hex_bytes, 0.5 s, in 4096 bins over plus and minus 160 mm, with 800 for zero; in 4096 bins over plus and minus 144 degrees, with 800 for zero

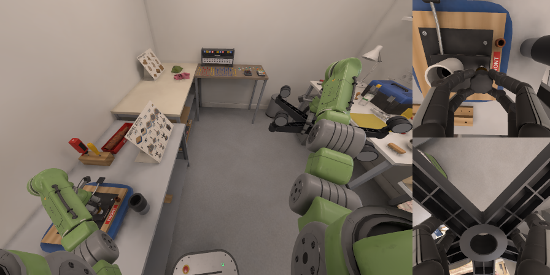R 491 441 517, 0 100 0, 43 0 90, 118, tips 17 -64 145, 18 70 144, -18 45 146, -18 -40 146. L -535 688 216, -1 100 -1, 100 1 -8, 22, tips 19 19 146, 18 -19 146, -18 -18 146, -18 19 146. Base. Camera 1545, 0 71 70, 100 0 0

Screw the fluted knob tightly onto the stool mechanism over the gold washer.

8008008008008008002EA80080080080080080D80080080080080080D804801849800800800F197F97F47F5800800800800800800800800800800800800
